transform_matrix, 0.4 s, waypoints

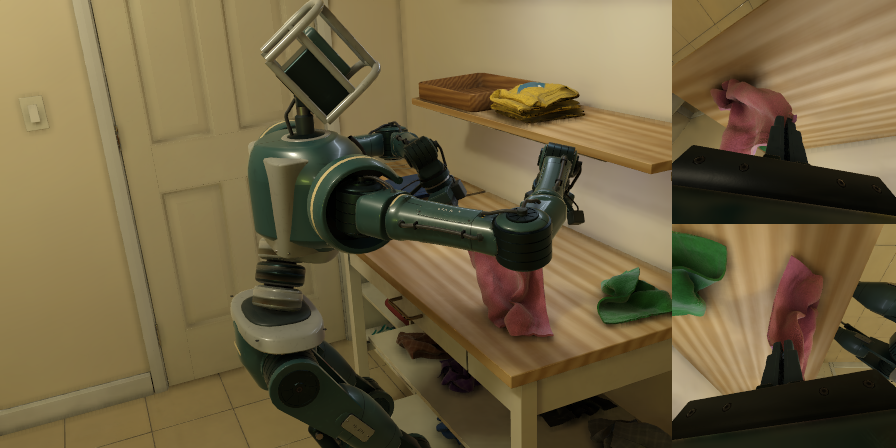R 433 -218 960, 1 34 -94, -97 -22 -9, 3. L 371 -36 948, 38 -21 -90, 60 80 7, 3. Base. Camera -376 -1358 1524, 30 89 -33, 93 -35 -9
right matrix: 0.242 -0.970 0.008 0.433 -0.912 -0.224 0.343 -0.218 -0.331 -0.090 -0.939 0.960; gripper: 0.003
left matrix: -0.706 0.595 0.383 0.371 0.564 0.800 -0.205 -0.036 -0.429 0.071 -0.901 0.948; gripper: 0.003
base: 0.000 0.000 0.000

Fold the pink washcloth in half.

right matrix: 0.206 -0.977 0.060 0.425 -0.921 -0.173 0.348 -0.183 -0.330 -0.127 -0.935 0.990; gripper: 0.002
left matrix: -0.574 0.739 0.353 0.378 0.702 0.666 -0.252 0.014 -0.421 0.104 -0.901 0.978
